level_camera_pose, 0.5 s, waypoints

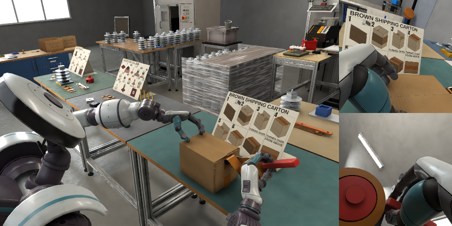R 326 585 813, 80 -1 61, -30 -87 38, 16, tips 24 39 153, 33 75 154, 8 76 153. L 84 612 1118, 54 64 -55, -77 12 -62, 70, tips 22 -13 153, 30 -103 155, 6 -103 154. Base. Camera 796, -2 41 91, 100 5 0
R582646453580499561470413538016t500500500i500500500m500500500 L521653530554564445423512438070t500500500i500500500m500500500 B500500500

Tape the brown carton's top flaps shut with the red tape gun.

R584642452579499561452438562001t508526491i498490496m500491495 L521655530554564446423512437072t496501500m498498500
